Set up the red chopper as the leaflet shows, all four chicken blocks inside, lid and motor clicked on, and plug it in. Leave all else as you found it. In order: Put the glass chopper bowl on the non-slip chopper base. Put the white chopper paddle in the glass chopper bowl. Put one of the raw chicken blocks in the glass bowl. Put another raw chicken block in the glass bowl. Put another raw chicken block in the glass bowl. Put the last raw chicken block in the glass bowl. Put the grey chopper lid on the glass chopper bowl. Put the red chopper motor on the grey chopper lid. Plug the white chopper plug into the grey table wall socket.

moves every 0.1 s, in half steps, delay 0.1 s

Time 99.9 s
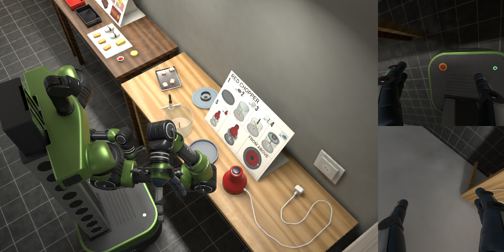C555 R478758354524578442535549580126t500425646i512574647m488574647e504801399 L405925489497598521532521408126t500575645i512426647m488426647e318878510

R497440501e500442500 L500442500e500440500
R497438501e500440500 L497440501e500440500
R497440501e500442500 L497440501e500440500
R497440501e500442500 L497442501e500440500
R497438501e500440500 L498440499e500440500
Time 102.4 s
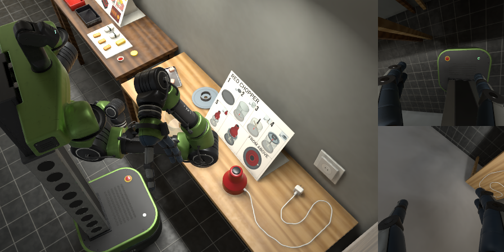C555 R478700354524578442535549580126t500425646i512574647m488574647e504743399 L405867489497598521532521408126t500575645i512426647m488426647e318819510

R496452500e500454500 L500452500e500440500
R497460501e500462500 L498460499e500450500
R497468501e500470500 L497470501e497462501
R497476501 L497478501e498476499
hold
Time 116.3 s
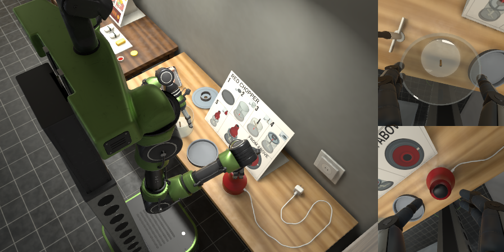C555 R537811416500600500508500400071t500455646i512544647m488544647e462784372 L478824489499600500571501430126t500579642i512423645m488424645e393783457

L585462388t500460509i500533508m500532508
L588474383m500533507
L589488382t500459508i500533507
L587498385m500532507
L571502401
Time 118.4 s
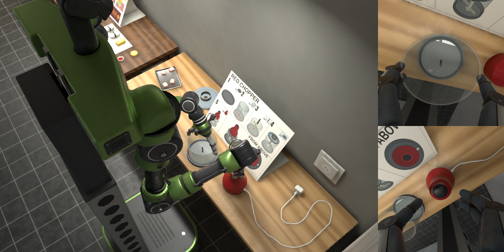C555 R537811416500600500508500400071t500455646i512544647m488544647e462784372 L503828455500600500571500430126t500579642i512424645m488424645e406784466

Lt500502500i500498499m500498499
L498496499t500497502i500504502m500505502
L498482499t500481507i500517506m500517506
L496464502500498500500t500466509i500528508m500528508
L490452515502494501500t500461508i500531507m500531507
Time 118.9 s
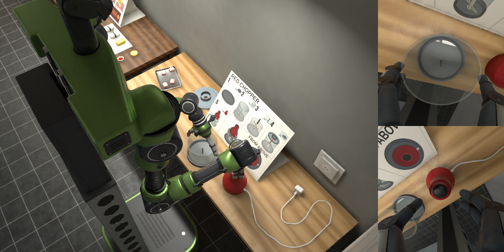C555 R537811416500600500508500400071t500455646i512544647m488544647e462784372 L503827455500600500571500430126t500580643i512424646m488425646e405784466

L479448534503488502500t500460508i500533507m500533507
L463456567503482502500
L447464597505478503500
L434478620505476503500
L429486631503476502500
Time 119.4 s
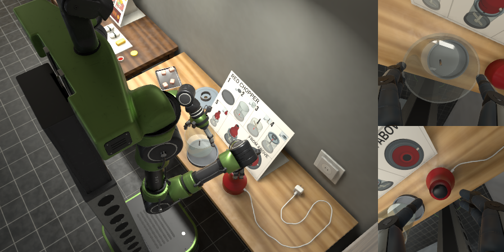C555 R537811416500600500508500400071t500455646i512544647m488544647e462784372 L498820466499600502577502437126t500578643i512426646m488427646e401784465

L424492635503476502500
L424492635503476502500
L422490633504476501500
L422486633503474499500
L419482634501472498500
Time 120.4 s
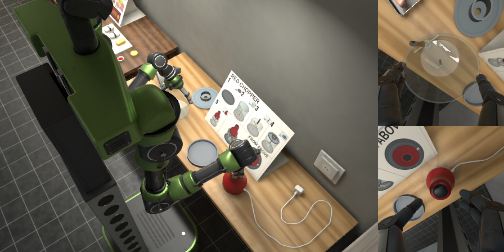C555 R537811416500600500508500400071t500455646i512544647m488544647e462784372 L469816517499600501595501469126t500578643i512426646m488427646e402784456

L466506552
L482502526500494500500
hold
hold
hold
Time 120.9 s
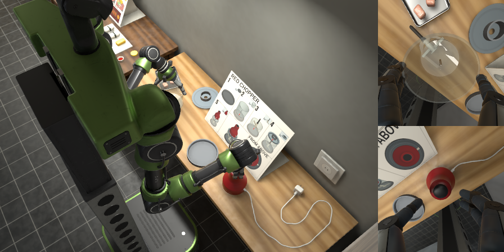C555 R537811416500600500508500400071t500455646i512544647m488544647e462784372 L463818525500600500597500475126t500578643i512426646m488427646e404784458

hold
hold
L501482496500502500500
L504468491500504500500
L517460468500508500500
L531462441500510500500
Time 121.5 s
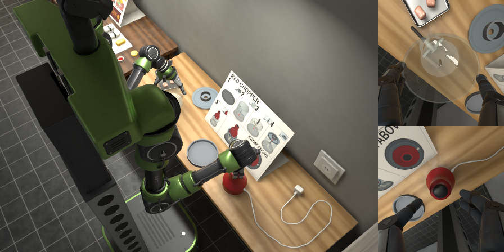C555 R537811416500600500508500400071t500455646i512544647m488544647e462784372 L464815525500600500597500474126t500578643i512426646m488427646e405784458

L547474411500512500500
L559484390500512500500
L567496376500514500500
L570502371499512497500
L571508369499512497500
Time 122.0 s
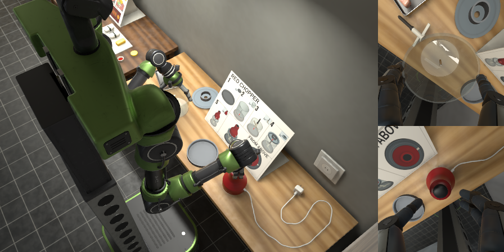C555 R537811416500600500508500400071t500455646i512544647m488544647e462784372 L474812507499600501594501466126t500578643i512426646m488427646e398783456

L571512369499512497500
L571514369498514499500
L571514369498514499500
L573514370498516499500
L574512372498518499500
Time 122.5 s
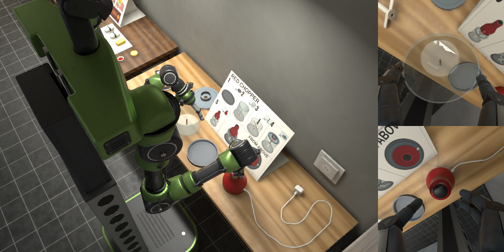C555 R537811416500600500508500400071t500455646i512544647m488544647e462784372 L488815483499600501591501458126t500578643i512426646m488427646e395783462

L573508373498520499500
L568506377498522499500
L557504393499522497500
L542502415499518497500
L525500447
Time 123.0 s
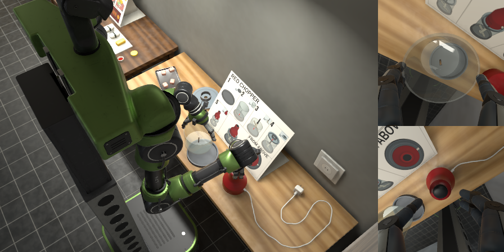C555 R537811416500600500508500400071t500455646i512544647m488544647e462784372 L501817460499600501584501446126t500578643i512426646m488427646e404784466

L511498474498506499500
L502496490
hold
hold
hold
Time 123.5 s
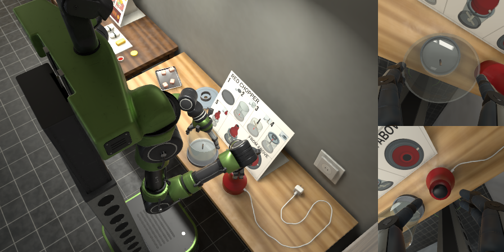C555 R537811416500600500508500400071t500455646i512544647m488544647e462784372 L504818455500600500582500443126t500578643i512426646m488427646e406784466

hold
L494506501498500496500
L491516503496500492500
L489524505
L491528503497500493500
L494528501
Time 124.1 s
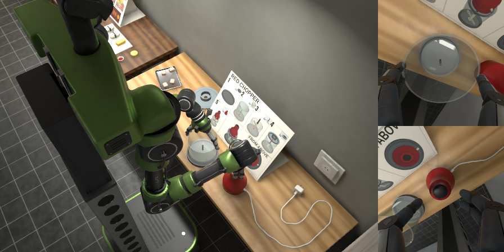C555 R537811416500600500508500400071t500455646i512544647m488544647e462784372 L503821455503600498582497443126t500578643i512426646m488427646e402784466

L497528501
L498528499
L498528499t500470508i500524506m500523506
Lt500490504i500508503m500508503
Lt500501500i500499500m500499500
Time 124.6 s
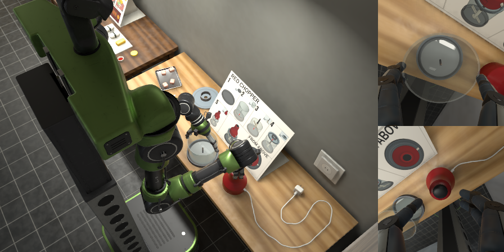C555 R537811416500600500508500400071t500455646i512544647m488544647e462784372 L503827455504600498582496443126t500579643i512426646m488426646e401784466

Lt500502500i500498499m500498499
Lt500502500i500497499m500497499
Lt500503499i500497498m500497498
Lt500509493i500489493m500489493
Lt500515489i500482488m500482488
Lt500519485i500478485m500477485
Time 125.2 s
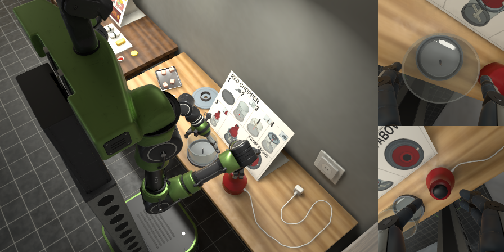C555 R537811416500600500508500400071t500455646i512544647m488544647e462784372 L503827455504600498582496443126t500590637i512413639m488414640e401784466

Lt500514490i500484489
hold
L498496499
L498480499
L497460501t500495504i500505503m500505503
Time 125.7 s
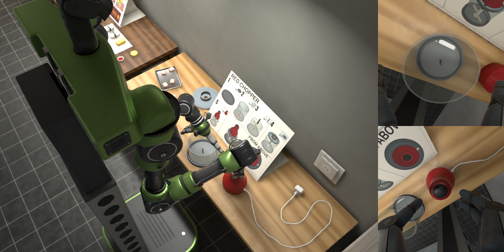C555 R537811416500600500508500400071t500455646i512544647m488544647e462784372 L503827455504600498582496443126t500604626i512398629m488398629e401784466

L496444502500498500500t500486509i500513508m500513508
L492440509499492502500i500513508m500513508
L479450530498484503500t500491505i500512508m500512507
L464466555499476504500t500490507i500512508m500511507
L446486584498468503500t500490508i500512508m500512508
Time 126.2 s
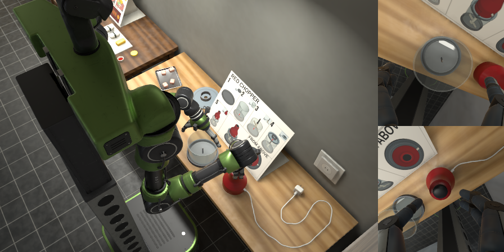C555 R537811416500600500508500400071t500455646i512544647m488544647e462784372 L501817459503600498586496449126t500588637i512415640m488414639e400784466

L434500605498464503500t500490507i500512507m500510507
L426510617496462502500t500487505i500512504m500511505
L426516621496462502500t500484503i500512502m500512503
L425520623496462502500t500489501i500512500m500511501
L425522623496460502500t500488500i500512500m500512500
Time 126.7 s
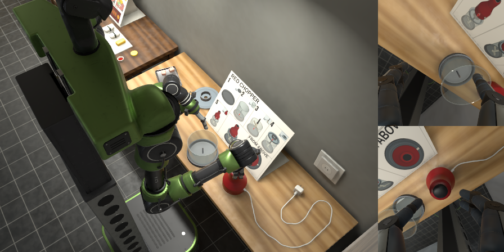C555 R537811416500600500508500400071t500455646i512544647m488544647e462784372 L488819480502600495596496471117t500568645i512434647m488433647e390782459

L423522625493458503500t500488500i500512500m500511500
L425522626493458503500t500487500i500512500m500512500
L425522626492456502500t500488500i500512500m500512500
L427520627493452500500t500488500i500512500m500512500
L426518628493448500500t500488500i500512500m500512500
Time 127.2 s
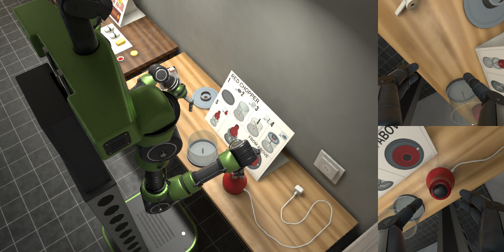C555 R537811416500600500508500400071t500455646i512544647m488544647e462784372 L474823504504599490600496500080t500549645i512453646m488451647e393782450

L427518630490446500500t500488500i500512500m500512500
L427520630489442502500t500495500i500505500m500511500
L430522629487440501500t500495500i500505500m500505500
L432532626486440500500t500499500i500501500m500501500
L435540618486444500500t500490499i500508499m500506499
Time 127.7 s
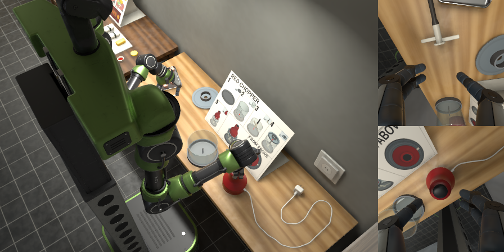C555 R537811416500600500508500400071t500455646i512544647m488544647e462784372 L460827529509598484593497538058t500538645i512463647m488463647e403783453

L447542597488456499500t500498500i500502500m500502500
L459538574491468499500t500490498i500508499m500509499
L475526543t500502500i500498500m500499500
L487514523
L494504508502496501500t500505501i500496501
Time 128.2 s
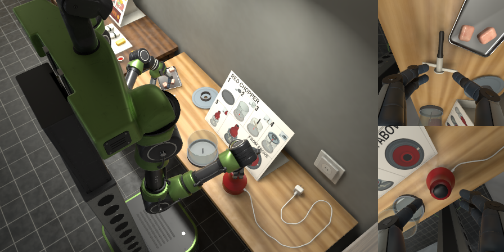C555 R537811416500600500508500400071t500455646i512544647m488544647e462784372 L453834543514597480583500556050t500534645i512467646m488467646e408784461

hold
hold
hold
hold
L495512497500498500500t500495500i500505500m500505500
L492528494
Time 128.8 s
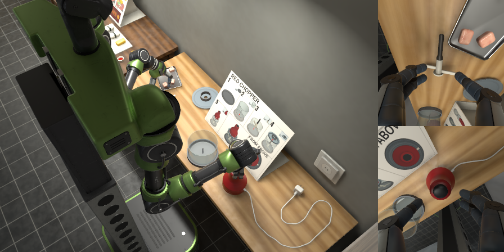C555 R537811416500600500508500400071t500455646i512544647m488544647e462784372 L453834543514597480582500557053t500536645i512465647m488465646e408784461

L490546493t500495500i500505500
L492556494500498500500t500495500i500506500m500505500
L495558497t500499500i500501500m500501500
L497554498t500496499i500503499m500503500
L498546499t500497500i500504500m500503500
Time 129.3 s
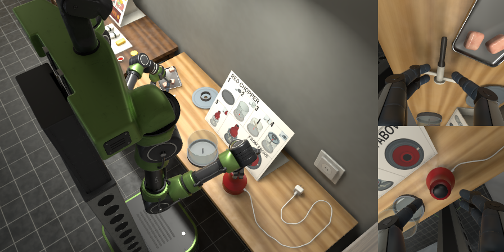C555 R537811416500600500508500400071t500455646i512544647m488544647e462784372 L452843542514597480581500558040t500529645i512472647m488472646e408784460

L498536499t500496500i500505500m500504500
L498524499t500496500i500505500m500504500
L498512499t500496500i500505500m500504500
Lt500496500i500505500m500504500
Lt500496500m500504500
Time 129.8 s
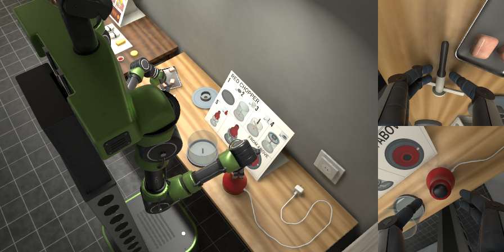C555 R537811416500600500508500400071t500455646i512544647m488544647e462784372 L452848542514597480581500558029t500523645i512477646m488477646e408784460

Lt500496500i500505500m500504500
Lt500496500m500504500
Lt500496500m500504500
L500502500t500496500m500504500
L500486500t500496500i500499500m500504500
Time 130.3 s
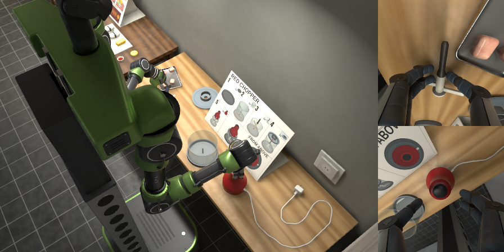C555 R537811416500600500508500400071t500455646i512544647m488544647e462784372 L451848542514597481581500558020t500517645i512478646m488483646e408784460

L500470500t500496500i500499500m500504500
L500456500502502497500t500498500i500501500m500501500
L499450497507506497500t500493497i500508498m500506498
L499454497518512495500t500488495i500513497m500509497
L499460497526518494500t500499501i500501501m500502501
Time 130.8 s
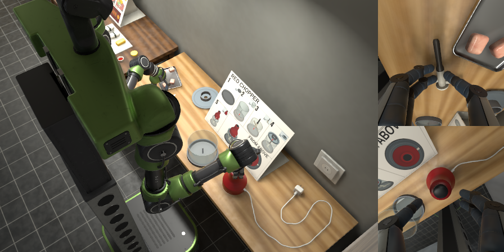C555 R537811416500600500508500400071t500455646i512544647m488544647e462784372 L452843543514597482582498557008t500510644i512483645m488488645e407784459

L500466500535524492500t500501503i500501502m500501502
L501468503538528490500t500502503i500501502m500501502
L502468504541530490500t500497501i500504500m500504500
L504470505541530490500t500496500i500505500m500506500
L505472506541530490500i500505500m500504500
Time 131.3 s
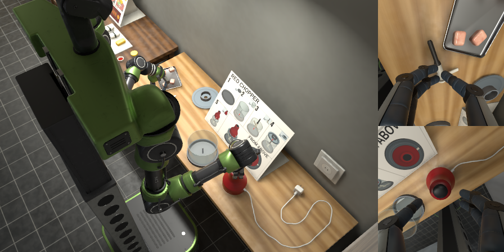C555 R537811416500600500508500400071t500455646i512544647m488544647e462784372 L452836544518598502590482540000t500507646i512487647m488493647e405783451

L507476507544530489500i500505500
L508478506544530489500i500505500
L508480506544530489500t500498499i500502499m500502499
L508482506541530490500t500492497i500505498m500507497
L509484504541530490500t500488494i500508496m500510495
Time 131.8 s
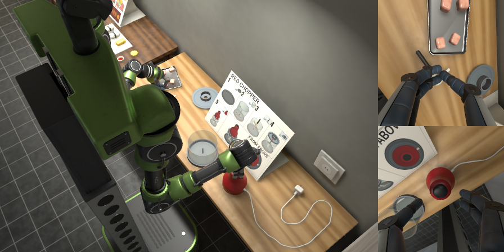C555 R537811416500600500508500400071t500455646i512544647m488544647e462784372 L454831546528593526594468514000t500505645i512493646m488495647e405782444

L510488502541530490500t500489494m500510495
L510492500544530489500t500497498i500501499m500504498
L511494498544530489500t500499500i500499500m500502499
L512496496544530489500t500499500
L512498494542530488500t500499499
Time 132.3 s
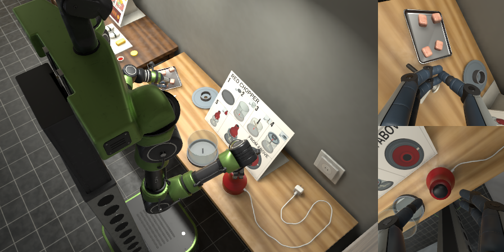C555 R537811416500600500508500400071t500455646i512544647m488544647e462784372 L457829546541580543591462485000t500503645i512494646m488496646e406781440

L513500492542530488500t500499499i500501500m500502499
L512502489542530488500
L513506485543530491500
L513508482543530491500
L513510477543530491500
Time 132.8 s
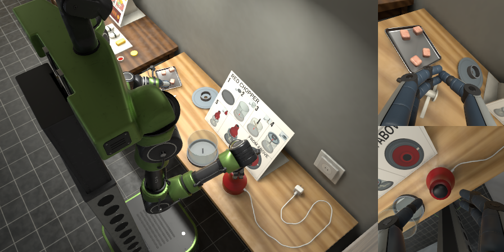C555 R537811416500600500508500400071t500455646i512544647m488544647e462784372 L460829545556563554583464457000t500504644i512494646m488496646e407780439

L514512476542530488500
L514512473542530488500
L513514470542530488500
L513516468543532491500
L514516466543532491500
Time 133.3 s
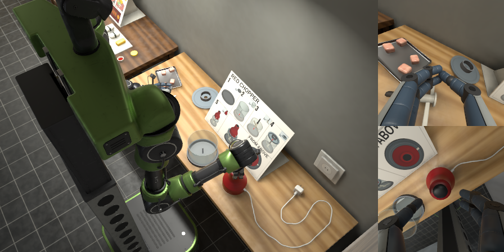C555 R537811416500600500508500400071t500455646i512544647m488544647e462784372 L463831540571542557569475432000t500504644i512494646m488496646e408781440

L515516464543530491500
L513516463541530490500
L512514465540528489500
L511512471533524491500
L509508477526520494500
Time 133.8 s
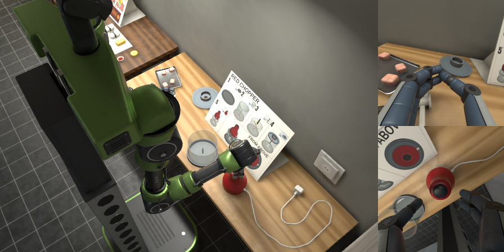C555 R537811416500600500508500400071t500455646i512544647m488544647e462784372 L466834533583522551553493416000t500504644i512494646m488496646e409782445

L505504486517512497500
hold
hold
hold
hold
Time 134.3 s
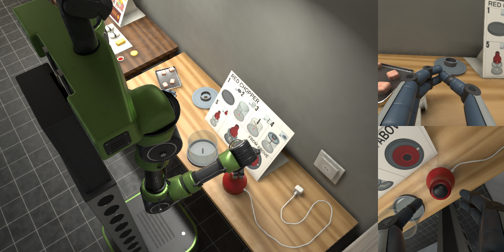C555 R537811416500600500508500400071t500455646i512544647m488544647e462784372 L467835531587516546547500412000t500504644i512494646m488496646e409782446

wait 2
L495496507493496500500
L491494513483490500500
L485490526467482502500
L480486535453472501500
L479484541444466503500t500505500i500496500m500496500
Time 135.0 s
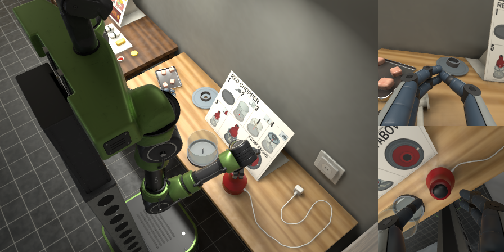C555 R537811416500600500508500400071t500455646i512544647m488544647e462784372 L465834534583523550554488416000t500504644i512494646m488496646e409782445

L478484543440462502500t500516501i500487501m500486501
L477486540439462504500t500522502i500481501m500480501
L479486537438460506500t500518501m500482501
L483488532438460508500m500489500
L485490529438458508500i500496500
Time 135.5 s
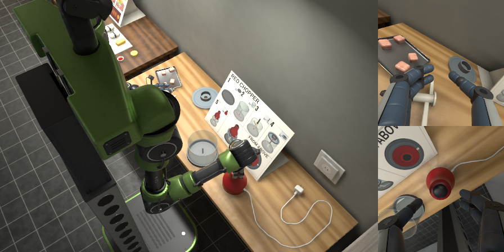C555 R537811416500600500508500400071t500455646i512544647m488544647e462784372 L461832542568548555573461443033t500526646i512476647m488476647e409781441

L486492524440458509500
L486494520440458509500
L487494515440458509500
L489496512440458509500
L489498509442458511500
